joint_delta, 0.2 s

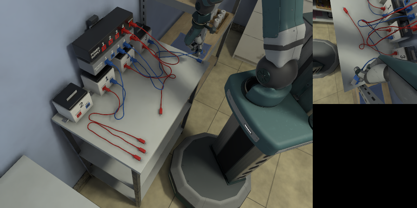R joints 80 25 125 24 -68, 104 -382 123, -58 4 -82, 79 -21 -57, 0, tips 48 54 113, 20 42 118, 6 40 64. Torso joints 714. Base. Camera 575 335 841, -20 -53 -82, -96 29 5

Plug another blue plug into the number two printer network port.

R455444523551290500t489502502i500502501m500500500
